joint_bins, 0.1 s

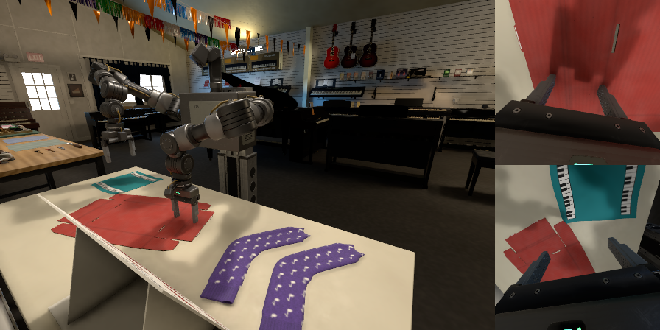R joints 128 40 -123 129 -66 18 81, 421 -279 982, 0 0 -100, -100 -6 0, 110. L joints 93 21 -110 108 -71 -3 0, 469 148 815, 0 0 -100, 5 -100 0, 80. Torso joints 682. Base. Camera 1006 737 1254, -82 -49 -30, -50 86 -2

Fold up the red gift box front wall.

127 127 129 127 128 128 127 255 128 126 128 127 128 128 128 185 128 128 128 130
